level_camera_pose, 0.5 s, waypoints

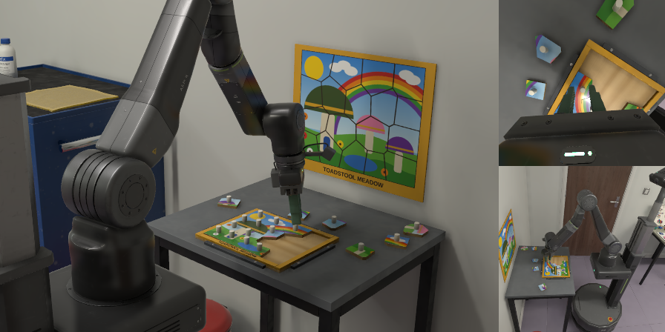R 113 607 1437, 14 99 -2, -12 0 -99, 27. Base. Camera 1454, 0 32 95, 100 -1 0
R528652609514599498488500401027 B500500500

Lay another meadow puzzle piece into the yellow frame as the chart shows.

R574649613513599506540500409027
